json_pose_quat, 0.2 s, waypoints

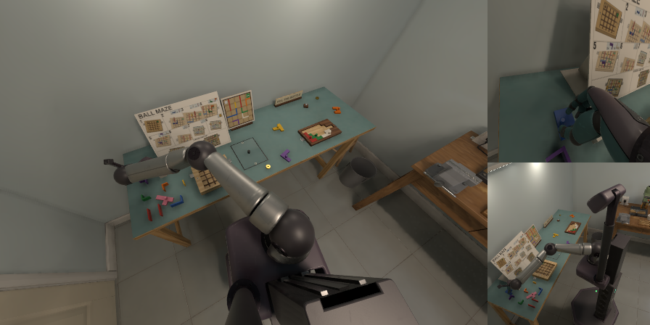R 552 553 40, 20 33 -92, 86 -51 0, 13, tips 15 27 125, 15 67 125, 6 44 74, -10 40 66, -22 39 60. Base. Camera 11 142 790, 53 -12 -84, -21 -98 0
{"arm": {"position": [0.552, 0.553, 0.040], "rotation": [0.098, -0.852, -0.485, -0.171], "gripper": 0.013, "thumb": [0.015, 0.027, 0.125], "index": [0.015, 0.067, 0.125], "middle": [0.006, 0.044, 0.074], "ring": [-0.010, 0.040, 0.066], "little": [-0.022, 0.039, 0.060]}, "base": [0.000, 0.000, 0.000]}

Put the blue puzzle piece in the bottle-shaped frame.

{"arm": {"position": [0.554, 0.557, 0.028], "rotation": [0.099, -0.852, -0.485, -0.172], "little": [-0.021, 0.039, 0.059]}}
